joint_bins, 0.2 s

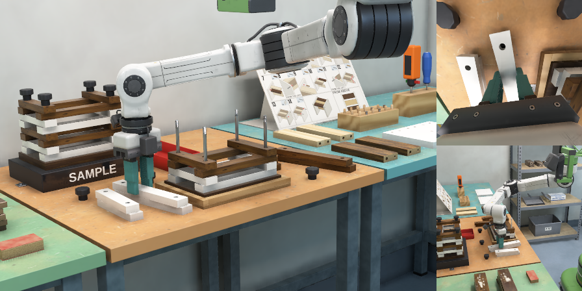R joints 19 79 -97 83 -100 82 50, 797 223 834, 0 0 -100, 26 -97 0, 29. Torso joints 387. Base. Camera -577 856 1280, 83 -50 -23, -52 -85 -3

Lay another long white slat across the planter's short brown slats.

128 129 129 129 129 129 128 3 128 128 128 128
